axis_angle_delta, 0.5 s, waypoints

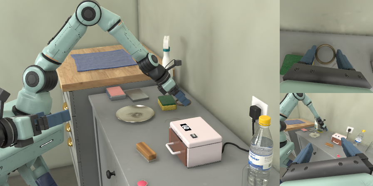R 362 -109 267, 0 99 -13, 95 4 29, 94. L 359 563 68, 46 47 -76, 72 -70 0, 67. Camera 1049 -619 670, -57 73 -39, 80 60 -4

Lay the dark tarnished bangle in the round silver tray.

right position: 0.0 0.0 0.0
left position: -10.2 -8.5 0.4; rotation: 0.00 0.01 1.00 34.4; gripper: 5.7
